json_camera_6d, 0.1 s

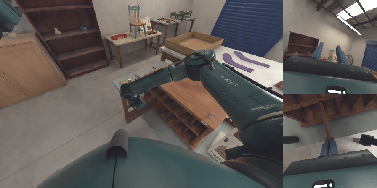R 6 78 616, 34 43 83, 59 60 -55, 5. L -346 -275 226, -8 -96 27, 100 -6 6, 42. Base. Head -11 47. Camera 646, 0 -68 -73
{"right": {"position": [0.006, 0.078, 0.616], "rotation": [0.735, -0.676, 0.051, 0.585, 0.595, -0.551], "gripper": 0.005}, "left": {"position": [-0.346, -0.275, 0.226], "rotation": [0.043, -0.272, -0.961, 0.996, -0.063, 0.062], "gripper": 0.042}, "base": [0.000, 0.000, 0.000], "head": [-0.185, 0.824]}

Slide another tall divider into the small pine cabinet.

{"right": {"position": [0.009, 0.077, 0.624], "rotation": [0.736, -0.675, 0.056, 0.584, 0.592, -0.556], "gripper": 0.000}, "left": {"position": [-0.346, -0.275, 0.226], "rotation": [0.043, -0.272, -0.961, 0.996, -0.063, 0.063], "gripper": 0.042}, "base": [0.000, 0.000, 0.000], "head": [-0.186, 0.824]}
